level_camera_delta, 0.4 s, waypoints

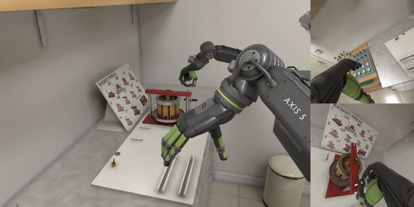R 153 413 1193, 0 100 0, -68 0 73, 9, tips 18 30 107, 18 63 108, 6 45 63, -10 42 56, -22 42 52. L 75 308 442, 0 100 1, 100 0 -9, 96, tips 15 12 123, 21 -106 124, 4 -106 125, -13 -107 122, -28 -104 102. Base. Camera 626, -1 39 92, 100 4 0

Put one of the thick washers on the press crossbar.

R499505499500501500491t501509496i501491496m500500500r500500500l500500500 B500500500
